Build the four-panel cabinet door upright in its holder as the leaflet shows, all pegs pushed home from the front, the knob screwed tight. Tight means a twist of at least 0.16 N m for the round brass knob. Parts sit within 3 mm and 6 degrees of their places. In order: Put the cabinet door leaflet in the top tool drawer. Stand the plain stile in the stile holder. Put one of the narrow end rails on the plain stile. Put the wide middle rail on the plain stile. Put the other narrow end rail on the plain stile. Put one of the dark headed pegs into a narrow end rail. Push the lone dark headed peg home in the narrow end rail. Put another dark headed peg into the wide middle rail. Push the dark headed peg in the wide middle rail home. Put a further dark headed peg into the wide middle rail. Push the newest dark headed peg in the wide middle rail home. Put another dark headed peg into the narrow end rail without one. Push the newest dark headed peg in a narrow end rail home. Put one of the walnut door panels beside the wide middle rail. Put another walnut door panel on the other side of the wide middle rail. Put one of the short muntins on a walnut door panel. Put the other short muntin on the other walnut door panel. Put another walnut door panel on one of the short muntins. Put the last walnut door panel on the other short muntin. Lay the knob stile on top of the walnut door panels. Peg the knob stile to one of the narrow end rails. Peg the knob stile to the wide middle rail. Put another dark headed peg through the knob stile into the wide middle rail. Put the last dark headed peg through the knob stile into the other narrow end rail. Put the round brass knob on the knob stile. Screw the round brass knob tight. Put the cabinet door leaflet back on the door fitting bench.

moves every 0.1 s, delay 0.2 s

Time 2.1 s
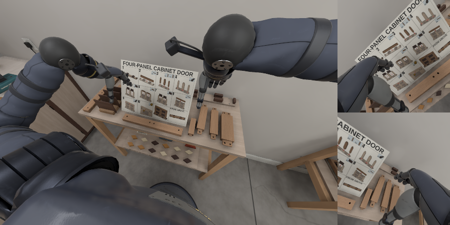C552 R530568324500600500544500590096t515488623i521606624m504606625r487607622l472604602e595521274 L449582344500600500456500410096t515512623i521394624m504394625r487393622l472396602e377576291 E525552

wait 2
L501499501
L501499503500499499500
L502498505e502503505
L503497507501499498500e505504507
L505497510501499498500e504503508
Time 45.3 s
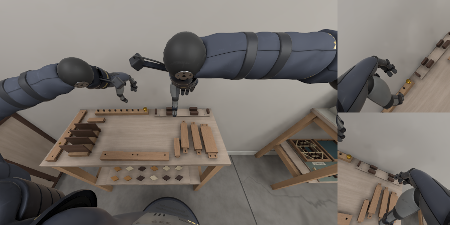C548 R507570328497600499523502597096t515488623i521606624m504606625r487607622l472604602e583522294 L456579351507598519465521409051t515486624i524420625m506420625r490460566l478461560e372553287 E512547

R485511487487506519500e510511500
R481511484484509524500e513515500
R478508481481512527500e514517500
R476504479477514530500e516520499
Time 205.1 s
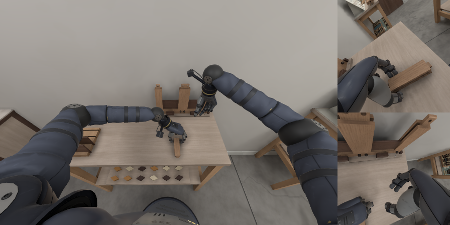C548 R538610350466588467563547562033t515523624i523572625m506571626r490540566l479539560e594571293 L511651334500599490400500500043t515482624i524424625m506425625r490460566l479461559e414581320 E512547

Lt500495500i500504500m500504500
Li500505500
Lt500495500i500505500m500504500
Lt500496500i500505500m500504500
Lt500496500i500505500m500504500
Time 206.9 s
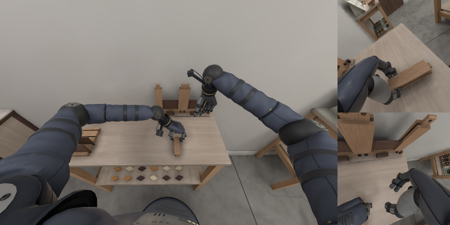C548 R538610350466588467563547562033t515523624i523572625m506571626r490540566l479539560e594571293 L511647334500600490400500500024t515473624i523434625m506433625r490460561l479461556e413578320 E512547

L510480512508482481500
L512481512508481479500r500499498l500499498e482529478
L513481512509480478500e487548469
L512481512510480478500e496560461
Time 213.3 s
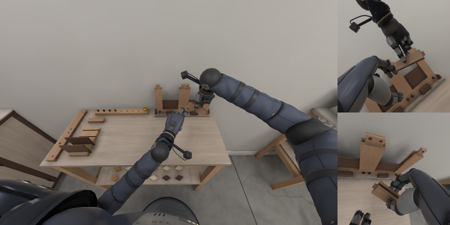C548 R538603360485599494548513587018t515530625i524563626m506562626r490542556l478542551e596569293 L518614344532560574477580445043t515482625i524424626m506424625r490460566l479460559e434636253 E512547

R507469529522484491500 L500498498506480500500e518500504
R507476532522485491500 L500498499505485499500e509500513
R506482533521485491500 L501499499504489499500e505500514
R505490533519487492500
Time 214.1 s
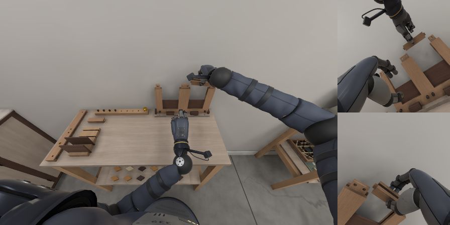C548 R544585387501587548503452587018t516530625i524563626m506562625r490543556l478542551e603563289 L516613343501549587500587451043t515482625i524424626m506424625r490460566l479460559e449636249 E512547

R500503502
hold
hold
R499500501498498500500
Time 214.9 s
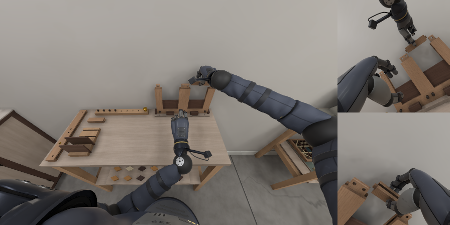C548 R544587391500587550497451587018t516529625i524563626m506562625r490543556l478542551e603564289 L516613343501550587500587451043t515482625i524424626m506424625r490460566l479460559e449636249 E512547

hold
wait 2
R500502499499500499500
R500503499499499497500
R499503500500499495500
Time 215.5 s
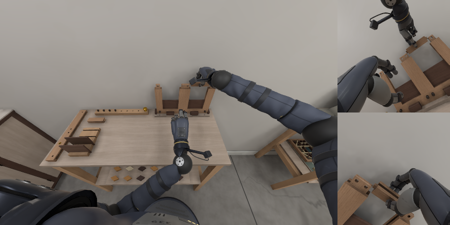C548 R544589391500588548494452588018t516529625i524563626m506562625r490543556l478542551e603564289 L516613343501550587500587450043t515482625i524424626m506424625r490460566l479460559e449636249 E512547

R499502500500500495500
R500502500
R500503500500500499500
R500504500
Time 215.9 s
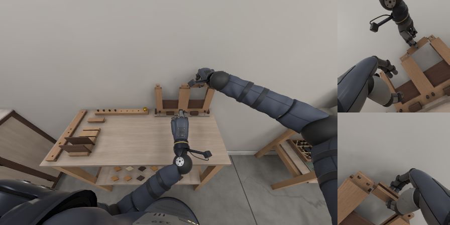C548 R544591390504588547491453588018t516529625i524563626m506562625r490543556l478542551e602564290 L516613343501550587499587450043t515482625i524424626m506424625r490460566l479460559e449636249 E512547

R500503500
R499503500
R497503499
R498503499t500514496m500492497
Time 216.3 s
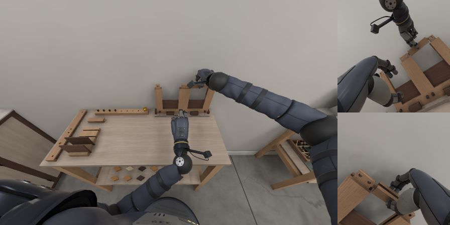C548 R544592391505588547491454588018t516529625i524563626m506562625r490543556l478542551e602564290 L516613343501550587499587450043t515482625i524424626m506424625r490460566l479460559e449636249 E512547

R499503500500500501500
R501502500500500503500
R501501500500500504500
R502501500500500504500
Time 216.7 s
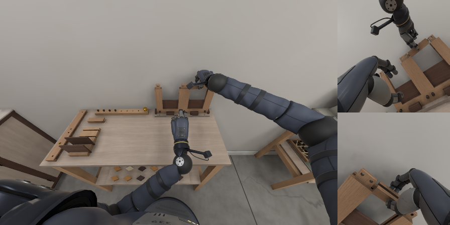C548 R543593391505588547491454588018t515529625i524563626m506562625r490543556l478542551e602565290 L516613343501550587500587450043t515482625i524424626m506424625r490460566l479460559e449636249 E512547

R501500500500500503500 L499499499500499500500
R500500500500500502500
hold
hold
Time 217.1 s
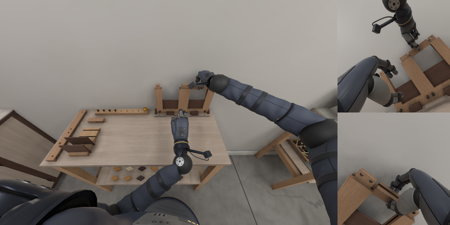C548 R544594391500588547494453588018t515529625i524563626m506562625r490543556l478542551e603567289 L516613343500550587500587450043t515482625i524424626m506424625r490460566l479460559e449636249 E512547

R501499500
hold
R501500499500501501500
L500500500
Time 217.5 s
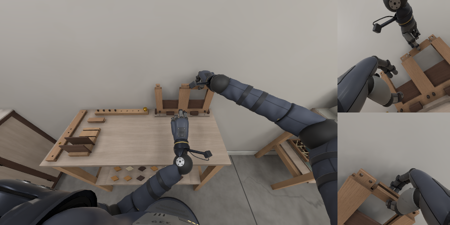C548 R544594391499588547494453588018t515529625i524563626m506562625r490543556l478542551e603567289 L516613343500550587500587450043t515482625i524424626m506424625r490460566l479460559e450636249 E512547

R500502500500501501500
R500502500
R500502500
R500501499
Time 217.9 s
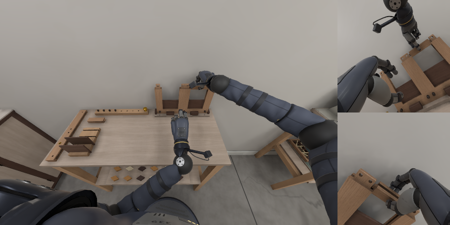C548 R544595391498588547496453588018t515529625i524563626m506562625r490543556l478542551e603567288 L516613343500550587500587450043t515482625i524424626m506424625r490460566l479460559e450636249 E512547

R500501498
R500501498
R500500498498500500500e501495500
R500500499496500500500e500490502
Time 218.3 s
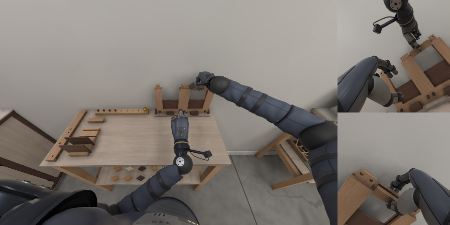C548 R544595390498588547496453588018t515529625i524563626m506562625r490543556l478542551e603568288 L516613343500550587500587450043t515482625i524424626m506424625r490460566l479460559e450636249 E512547

R500499501492500499500e496488505
R500500502488500499500 L500500500
R500499504488500500500
R500500504489500500500
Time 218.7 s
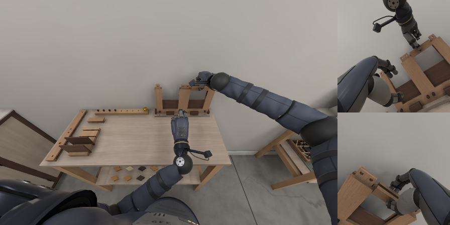C548 R544595390499592539496461592018t515529625i524563626m506562625r490543556l478542551e602565289 L516613343500550587500587450043t515482625i524424626m506424625r490460566l479460559e450637249 E512547

R499500503490500500500
R500500503492500500500
R500502502495500500500
R500502502497500500500
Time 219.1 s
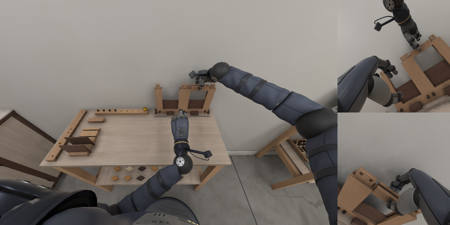C548 R544596391499597523496477597018t515529625i524563626m506562625r490543556l478542551e598560293 L516613343500550587500587450043t515482625i524424626m506424625r490460566l479460559e450636249 E512547

R500501501
R500500500
hold
R499500500
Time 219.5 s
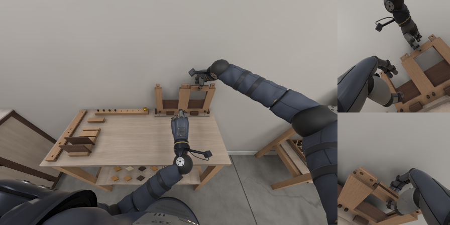C548 R544597391498598519496481598018t515529625i524563626m506562625r490543556l478542551e596560294 L516613343500550587500587450043t515482625i524424626m506424625r490460566l479460559e450636249 E512547

R500502500
R500512500
R500524499500501499500
R500532499e499512499
R500533500501500499500
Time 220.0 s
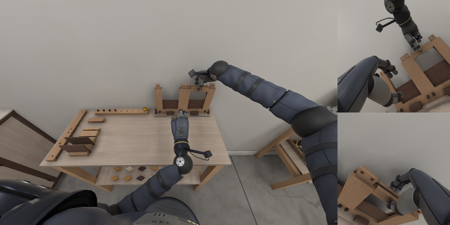C548 R544599391498598519496481598018t515529625i524563626m506562625r490543556l478542551e596561294 L516613343500550587500587450043t515482625i524424626m506424625r490460566l479460559e450636249 E512547

R500529500
R500523499
R500517499
R500512500
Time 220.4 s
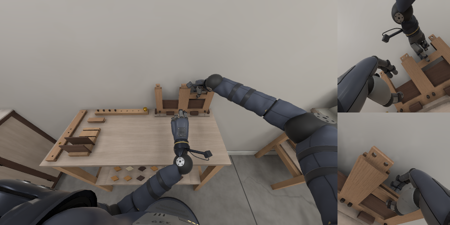C548 R544613391500598520496480598018t515529625i524563626m506562625r490543556l478542551e595567294 L516613343500550587500587450043t515482625i524424626m506424625r490460566l479460559e450636249 E512547

R500506500
hold
hold
Rt500507498i499497499m500496498 L514499497502505501500t500501500i499499500m500499500e493499516
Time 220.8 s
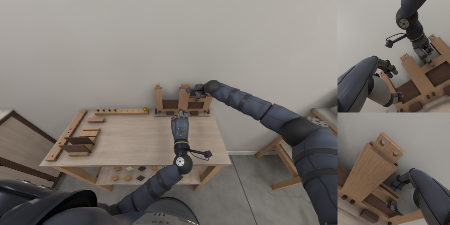C548 R544618391500598520496480598018t515529625i524563626m506562625r490543556l478542551e594570293 L516613343500550587500587450043t515482625i524424626m506424625r490460566l479460559e450636249 E512547

Rt500499500i500499500m500499500 L530498493503511501500e492499524
Rt500499500i500502500m500502500 L543498489504517502500e498498520
R500498500t500498500i500503500m500503500 L552500486505521504500e501498517
R500489498t500497500i500504500m500504500 L552504484504525505500e496498520
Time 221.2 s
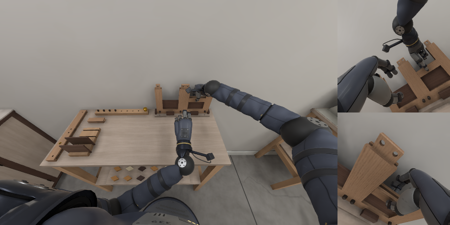C548 R544618391500598520496480598019t515528625i523563626m506562625r490543556l478542551e595570293 L523612342507547588495588453044t515483625i523423626m506424625r490460566l479460559e448636255 E512547

R500479494t500493500i500507500m500508500r500499502l500499501 L547511485502529507500
R500477480t500495500r500497503l501498505 L531520492499530510500
R498480465r500498506l501499504e523491487 L511528500496528513500
R490484458501499500500m500501500r500499504l501498504e522490487 L486533511493524515500
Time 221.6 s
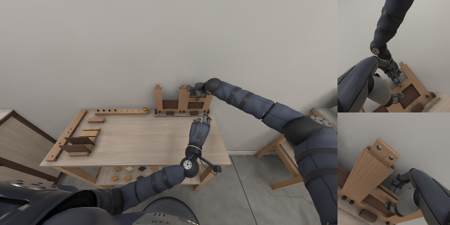C548 R544614390500598520496480598028t515524625i524568626m506567625r490542556l478541551e596568293 L545614335534544583473589464045t515483625i523423626m506424625r490460566l479460559e446635263 E512547

R480485458501498500500l501499504e514494491 L466533520490519515500
R467487461501496500500t500501500r500500502l500499504e503498498 L452529526489513514500
R458487464501494500500r500500502e495498504 L446524529489508512500
R454488464501493500500r500500502e488498509 L444520530490504511500
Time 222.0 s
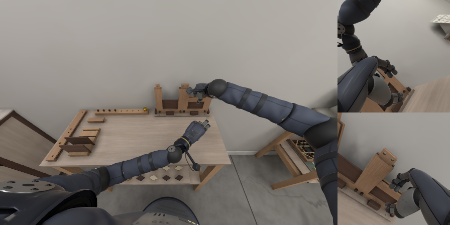C548 R539606374499598522495478597035t515521625i524571626m506571625r490540561l479539556e604565288 L542629338549560563443577471045t515483625i523423626m506423625r490460566l479460559e426627283 E512547

R455488465502494501500r500500502e485496511 L444516529490502510500
R455488465502494501500r500500502 L444512528491500509500
R456488465502494501500r500500502 L444510528491499508500
R457488466502494501500 L443508527491498507500
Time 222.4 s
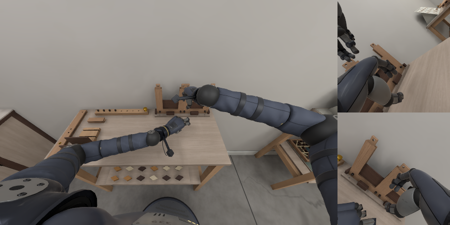C548 R521600358497597525486475596034t515522625i524571626m506571625r490540564l478539559e601564291 L519638350542576549429561465045t515483625i523423626m506423625r490460566l479460559e404608296 E512547

R461489469502494500500 L442506527491496507500
R469491476501495500500 L441504526491495506500
R478494483e484496508 L441503525492495506500
R488497490500499500500e490495505 L441501524492494505500
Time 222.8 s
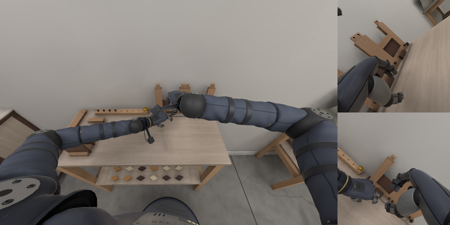C548 R502595344494596528478471593034t515522625i524571626m506571625r490540566l478539559e591563297 L493643362532586539424548456045t515483625i523423626m506423625r490460566l479460559e391589300 E512547

R496499497500499500500 L440500523492493505500
R500500500 L440499521491492504500
L440497520491492504500
L439496519492491503500
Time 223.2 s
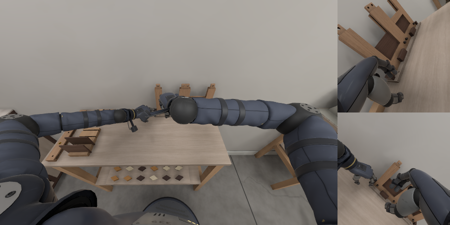C548 R495593339493596528475471592034t515522625i524571626m506571625r490540566l478539559e586562299 L463644374520593530426535442045t515483625i523423626m506423625r490460566l479460559e383565302 E512547

L439496517493490503500
L446496513493490502500e503472502
L455496510494491501500e499487498
L458497507494492501500e495496494
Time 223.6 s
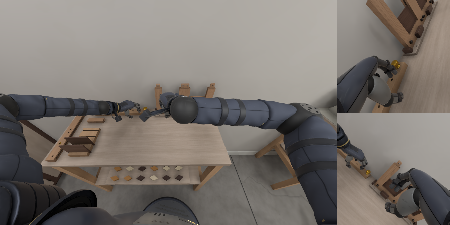C548 R495593339493596528475471593034t515522625i524571626m506571625r490540566l478539559e586562299 L440642381514596522433526430045t515483625i523423626m506423625r490460566l479460559e383551303 E512547

L450496506493490501500e491499489
L442494507492487500500e491500489
L437495504492485498500e492501488
L436495500492483497500e490504487
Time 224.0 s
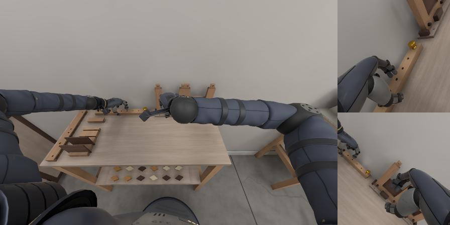C548 R495594339493596528475471593034t515522625i524571626m506571625r490540566l478539559e586562299 L419640385511598515443518420045t515483625i523423626m506423625r490460566l479460559e381548301 E512547

L436496495492481496500e488508485
L437498489492480494500e487510482
L443503482493479493500e486512480
Re499500500 L451505478493480492500e487512478
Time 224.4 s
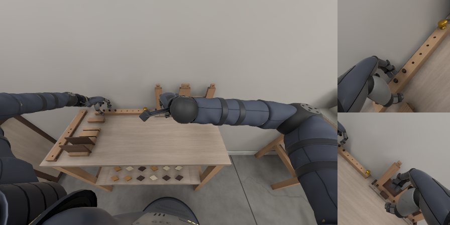C548 R495594339493596528475471593034t515522625i524571626m506571625r490540566l478539559e586562299 L387638385514599504470508405045t515483625i523423626m506423625r490460566l479460559e375552293 E512547

L465506479495484493500e490510481
L477506484497488495500e494506486
L489504491498493497500e497504492
hold
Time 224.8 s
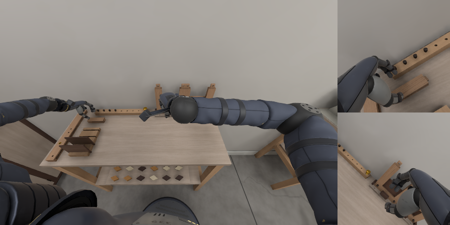C548 R495593339493596528475471593034t515522625i524571626m506571625r490540566l478539559e586562299 L370640377523597501495502400045t515483625i523423626m506423625r490460566l479460559e371555286 E512547

hold
R501500500
hold
L501508500
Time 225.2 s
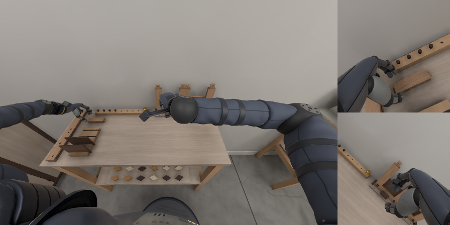C548 R495594339493596528475471593034t515522625i524571626m506571625r490540566l478539559e586562299 L367641375526597500501500400045t515483625i523423626m506423625r490460566l479460559e370556284 E512547

L501519501
L501523501
L500521500
L500513499
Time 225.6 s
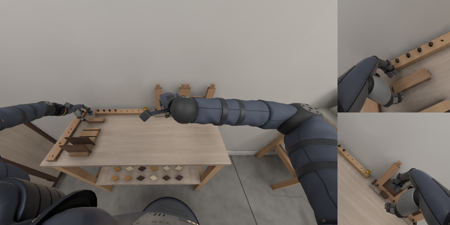C548 R496594339493596528475471593034t515522625i524571626m506571625r490540566l478539559e586562299 L367645375526597500501500400045t515483625i523423626m506423625r490460566l479460559e371558286 E512547

L500504499
hold
hold
Lt500495500i500505500m500503500
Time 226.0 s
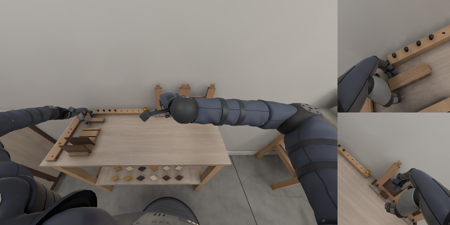C548 R496594339493596528475471593034t515522625i524571626m506571625r490540566l478539559e586562299 L367651375526597500501500400045t515483625i523423626m506424625r490460566l479460559e373561288 E512547

Lt500494500i500506500m500505500
Li500506499
Lt500495499i500507499m501505500
Lt500495500m501505500
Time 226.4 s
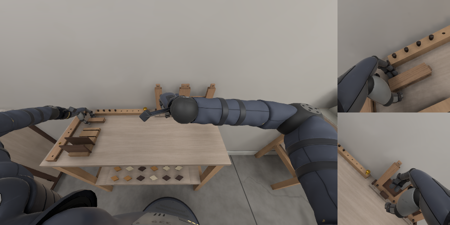C548 R496594339493596528475471593034t515522625i524571626m506571625r490540566l478539559e586562299 L367651375526597500501500400038t515480625i523427626m506426625r490460566l479460559e373561288 E512547

Lm500505500
Lt500501500i500499500m500505500
Lm500505500
Lt500495499i500501500m500501500
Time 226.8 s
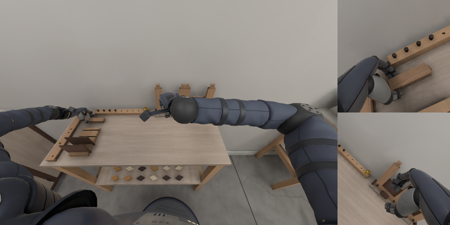C548 R496594339493596528475471593034t515522625i524571626m506571625r490540566l478539559e586562299 L367651375526597500501500400028t515475625i523433625m507432625r490460566l479460559e373561288 E512547

Lt501489498i500503500m500501499r500499498l500500499
Lt501485497i500505499m500502498r500500497l500500497
Li500505499m499505498r500500497
Li499506499m499506498r500500497l501499497
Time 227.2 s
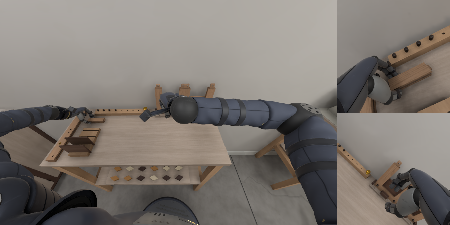C548 R496594339493596528475471593034t515522625i524571626m506571625r490540566l478539559e586562299 L367651375526597500501500400026t515474624i523433625m507434626r490460566l479460559e373561288 E512547

Lr500500497e499503497
Lr500500497l501499498e498506494
Lr500500497l500500498e498507494
Le498508494
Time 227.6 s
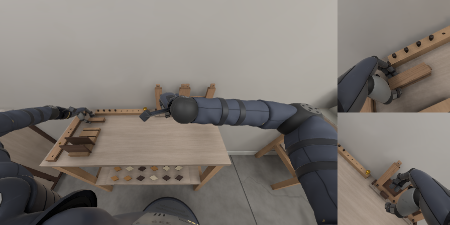C548 R496594339493596528475471593034t515522625i524571626m506571625r490540566l478539559e586562299 L367651375526597500501500400025t515473624i523433626m506434625r490460562l479460555e372561288 E512547

Li500506498r500499497l500500498
Le499505494
R500500500
L499500499r500499499l500499499e499506494
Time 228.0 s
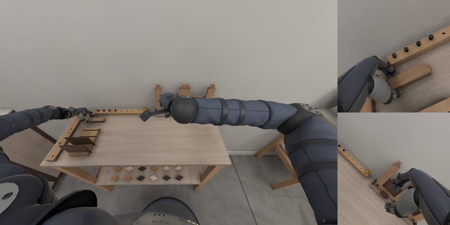C548 R496594339493596528475471593034t515522625i524571626m506571625r490540566l478539559e586562299 L367651375526597500501500400025t515473624i523433625m506434625r490460559l479459553e372564286 E512547

Le499508493
hold
Lr499499499l500500499e500506495
hold
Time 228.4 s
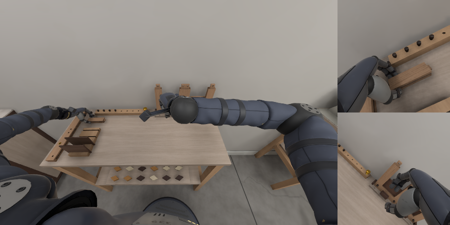C548 R495594339493596528475471593034t515522625i524571626m506571625r490540566l478539559e586562299 L367651375526597500501500400025t515473624i524433625m506434625r490459557l478459552e371567283 E512547

Le500509495
L501499501
Le500510496
hold
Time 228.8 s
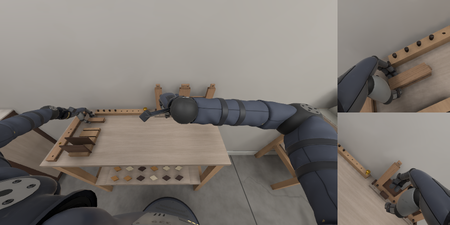C548 R495594339493596528475471593034t515522625i524571626m506571625r490540566l478539559e586562299 L367651375526597500501500400025t515473624i524433625m506434625r490458556l478458551e371570282 E512547

Le501511495
Le501512495
L500499499e501510495
L500489500
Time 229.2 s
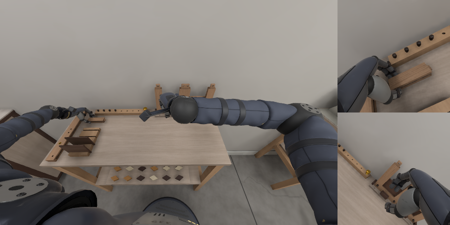C548 R495594339493596528475471593034t515522625i524571626m506571625r490540566l478539559e586562299 L367651375526597500501500400025t515473624i524433625m506434625r489458556l478458551e371575279 E512547

L504481499502500500500
L519476494508500501500
L535476489513499502500
L543480485515498502500
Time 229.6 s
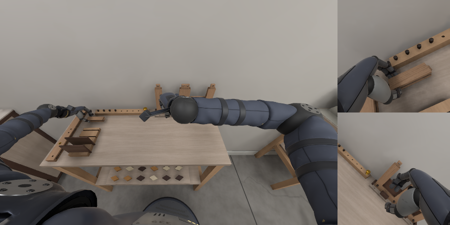C548 R496594339493596528475471593034t515522625i524571626m506571625r490540566l478539559e586562299 L367647375526597501501501400025t515473624i524433625m506434625r489458556l478458551e370573277 E512547

L544485485516498502500
L546488486517498502500
L553487485519498502500e502477504
L559486482521498502500
